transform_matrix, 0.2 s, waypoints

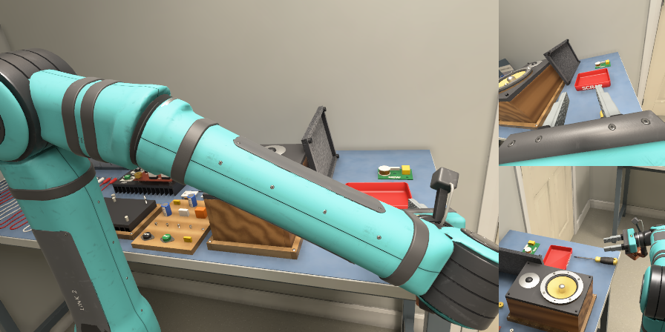R 301 -438 134, 94 26 -23, 25 -97 -6, 50. Camera -232 -413 476, 84 36 -42, 33 -93 -15
matrix: 0.238 0.253 0.938 0.301 0.000 -0.966 0.260 -0.438 0.971 -0.062 -0.230 0.134; gripper: 0.050

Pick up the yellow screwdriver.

matrix: 0.070 0.104 0.992 0.261 -0.002 -0.995 0.105 -0.467 0.998 -0.009 -0.070 0.091
